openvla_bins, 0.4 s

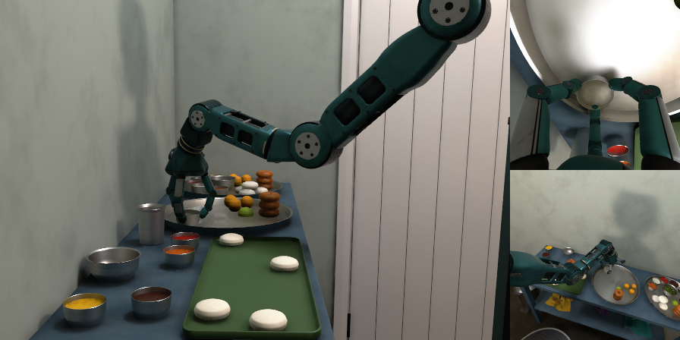R -159 101 1254, -1 99 15, 73 11 -67, 49, tips 0 -32 152, 29 17 152, -28 16 152. Base. Camera 323, 1 -99 -15

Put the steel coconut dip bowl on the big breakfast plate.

127 126 128 128 128 128 93 128 118 130 139 134 131 117 134 131 128 128 128
